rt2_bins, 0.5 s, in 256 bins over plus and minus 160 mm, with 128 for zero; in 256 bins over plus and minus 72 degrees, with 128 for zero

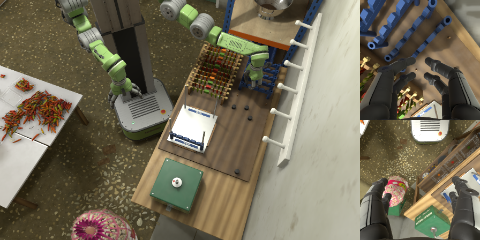R 441 -126 255, 0 0 -100, 0 100 0, 126, tips 18 -74 147, 18 74 147, -18 74 147, -18 -74 147. L 529 544 131, 1 9 -100, 100 -5 0, 17, tips 18 17 147, 18 -17 147, -18 -16 146, -18 16 146. Base. Camera 1180 -143 1373, -42 17 -89, 38 92 -1

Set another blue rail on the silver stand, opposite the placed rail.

0 128 128 128 128 128 128 0 128 128 128 128 128 128 128 128 128 128 128 128 139 162 130 139 127 63 220 128 128 128 128 128 128 128 128 128 128 128 128 128 128 128
